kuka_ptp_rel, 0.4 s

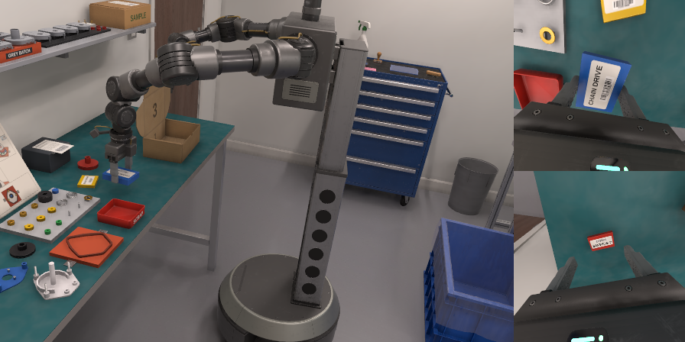R joints 83 29 -103 65 -61 -3 111, 664 -286 85, 20 6 -98, -28 96 0, 86. L joints 91 39 -124 74 -57 9 -62, 574 413 71, 0 0 -100, -17 -99 0, 69. Torso joints 850. Base. Camera 21 1706 791, 8 -90 -44, -98 -14 11

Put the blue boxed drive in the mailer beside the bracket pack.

R: PTP_REL {A1 0.03, A2 -0.13, A3 -0.03, A4 -0.28, A5 -0.03, A6 0.15, A7 -0.11}
L: PTP_REL {A1 6.79, A2 1.22, A3 1.44, A4 21.41, A5 -4.31, A6 -5.55, A7 -3.36}
L: GRIP(66.8)
